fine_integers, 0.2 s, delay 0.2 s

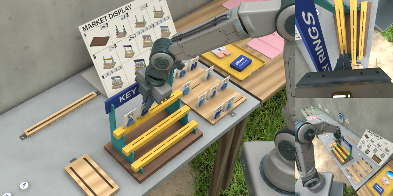R 489 -177 1005, 20 -9 -97, -62 75 -20, 3. Base. Camera 516 672 1895, -2 -70 -71, -100 3 0
48942,-17718,100533,-10204,27887,-2307,323,0,0,0

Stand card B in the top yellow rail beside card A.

49086,-18237,100416,-10286,28248,-1218,23,-7,0,2
